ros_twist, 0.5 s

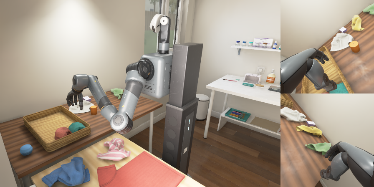R 511 -240 895, -1 1 -100, 94 33 0, 40, tips 17 18 124, 26 76 124, 6 75 125, -15 75 121. L 412 406 896, 0 0 -100, -100 5 0, 73, tips 17 -3 123, 28 -92 125, 6 -93 124, -17 -93 121. Base. Camera -560 910 1378, 61 -70 -36, -75 -66 2

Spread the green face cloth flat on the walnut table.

right_twist: {linear: {x: 0.040, y: -0.017, z: -0.011}, angular: {x: 0.00, y: 0.01, z: -0.09}}
right_gripper: {position: 0.040}
right_thumb: {thumb_x: 0.000, thumb_y: 0.000, thumb_z: 0.000}
right_index: {index_x: 0.000, index_y: 0.000, index_z: 0.000}
right_middle: {middle_x: 0.000, middle_y: 0.000, middle_z: 0.000}
right_ring: {ring_x: 0.000, ring_y: 0.000, ring_z: 0.000}
left_twist: {linear: {x: 0.052, y: -0.175, z: 0.017}, angular: {x: -0.02, y: 0.00, z: -0.01}}
left_gripper: {position: 0.058}
left_thumb: {thumb_x: 0.000, thumb_y: -0.012, thumb_z: 0.000}
left_index: {index_x: -0.001, index_y: 0.012, index_z: 0.000}
left_middle: {middle_x: 0.000, middle_y: 0.012, middle_z: 0.000}
left_ring: {ring_x: 0.002, ring_y: 0.016, ring_z: 0.000}
cmd_vel: {linear: {x: 0.000, y: 0.000}, angular: {z: 0.000}}
